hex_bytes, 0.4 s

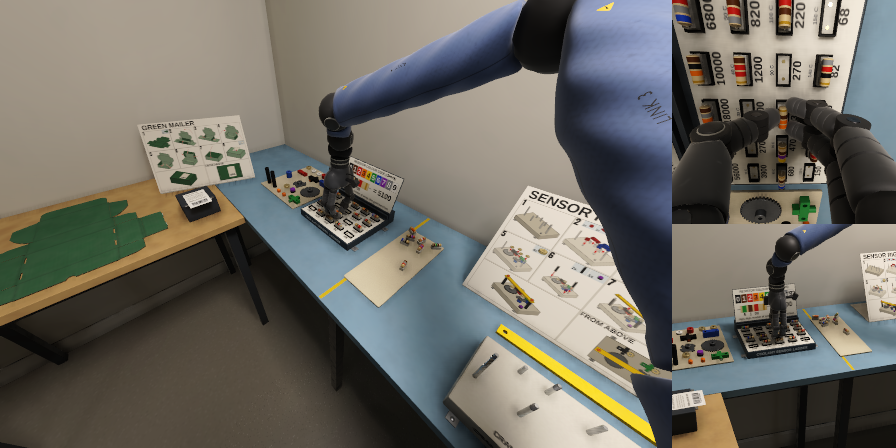R 8 485 684, -2 100 -2, -78 -3 -62, 4, tips 0 -15 175, 15 11 178, -15 12 178. Camera 540, 0 62 78, 100 0 0

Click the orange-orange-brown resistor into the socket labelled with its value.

81880D751800800800ED28006FD8638008E584E8008DE84B
